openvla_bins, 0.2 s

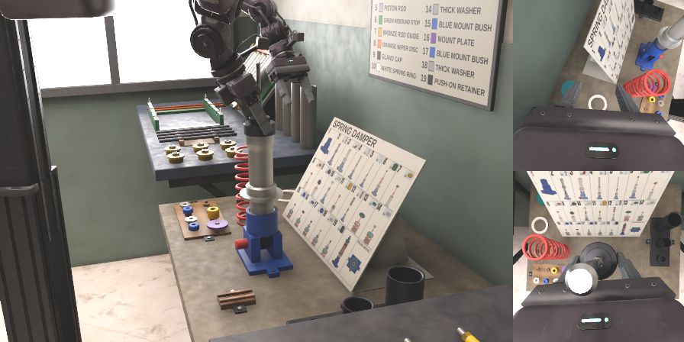R 6 -99 1125, 46 78 44, 37 28 -89, 68. L 118 -197 1465, 32 92 -23, -86 18 -48, 66. Base. Camera 575, -3 -95 -31

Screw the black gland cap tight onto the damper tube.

128 128 128 129 168 141 129 128 128 128 128 128 128 153 128 128 128
